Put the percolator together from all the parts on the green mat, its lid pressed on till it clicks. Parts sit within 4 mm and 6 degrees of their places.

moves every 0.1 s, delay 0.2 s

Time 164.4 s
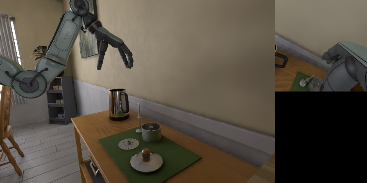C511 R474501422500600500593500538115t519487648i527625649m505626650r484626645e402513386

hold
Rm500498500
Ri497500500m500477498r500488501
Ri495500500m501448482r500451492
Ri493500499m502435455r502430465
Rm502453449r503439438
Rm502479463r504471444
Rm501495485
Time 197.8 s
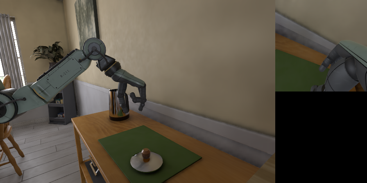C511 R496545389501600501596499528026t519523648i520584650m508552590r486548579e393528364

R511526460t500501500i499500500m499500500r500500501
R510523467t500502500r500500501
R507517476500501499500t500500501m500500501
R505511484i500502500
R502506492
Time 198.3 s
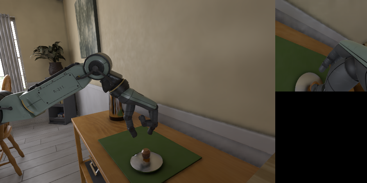C511 R503558368500600500597500526021t520527648i520582650m508552589r486548579e393528355

hold
hold
hold
R500510500
R500520500
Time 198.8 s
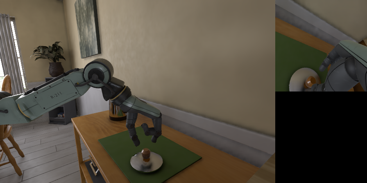C511 R505562362501600500597499525023t520527649i520585650m508552589r486548580e393528353

R500524500
R500522500t500502500i500498500
R499517500t500506500i500495500
R500510500i500495500
R500504500t500505500i501494500
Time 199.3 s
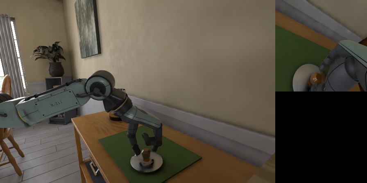C511 R505572362501600500597499525022t520528649i520585650m508552589r486548580e392529353

R500501500t500505500i501494500
Rt500499500i501494500
Rt500503499i500497499
Rt500510497i501490497m500500498r500500497
Rt501519495i502485495m500500496r500500496
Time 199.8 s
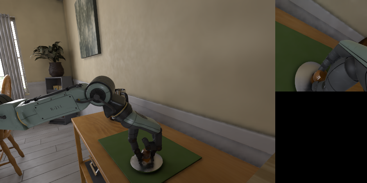C511 R505574362501600500597499525014t520532649i521578651m508552589r486548580e391530353

R500499500t502520494i503482494
R500493501t502520494m500500496r500500496
R500484503m500500496
R497474510500498500500t502519495m500500496r500500497
R494467518500497500500m500500496r500501497
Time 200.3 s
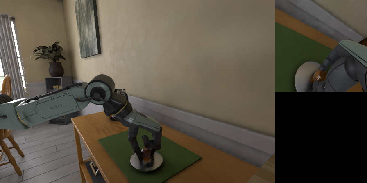C511 R505572362501600500597499525011t519535648i521577650m508552585r486548575e391530353

R492464527500497500500
R490465534500497501500m500500496r500501497
R489467538500496501500
R488469539500496500500m500501497r500501497
R487471541500497500500
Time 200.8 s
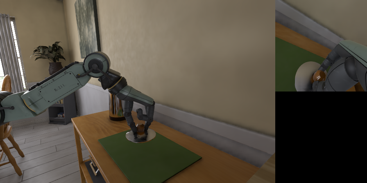C511 R501556373501600500596499529011t519535648i521577650m508552579r486549571e392529357

R487472542500496501500
R487474543500496501500m500501499r500502499
R487475543501496500500
R487477544501496500500
R486479545500496501500
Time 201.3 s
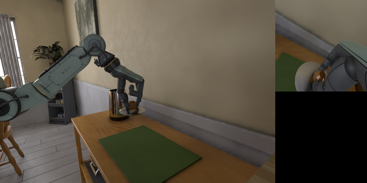C511 R493539399502600500593498536012t519535648i521577650m508554576r486551568e394527367

R486481546500496501500
R486483546500497500500
R486485546500496500500
R486487547501496500500
R485490548501496500500
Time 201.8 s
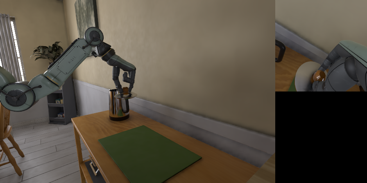C511 R485528424501600500590499543012t519535648i521577650m508554576r486552567e395523380

R485492549500496500500
R485494549500496500500
R485497548501496500500
R485498548501496500500
R485500548500497500500
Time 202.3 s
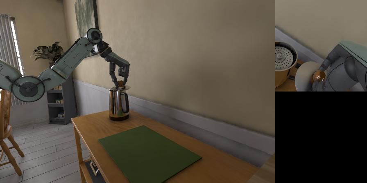C511 R476524451501600500587499550012t519535648i521577650m508554576r486552567e393518394

R487500544500498500500
R488501537501498499500
R491500527501498499500
R495500517
R498499508
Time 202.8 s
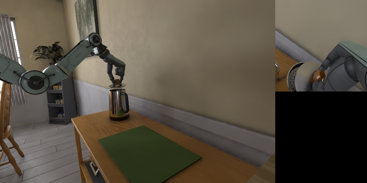C511 R469524473501600500584499554012t519535648i521577650m508554576r486552567e390514406

Rt503519495
hold
hold
R499506500
R499512500500500501500
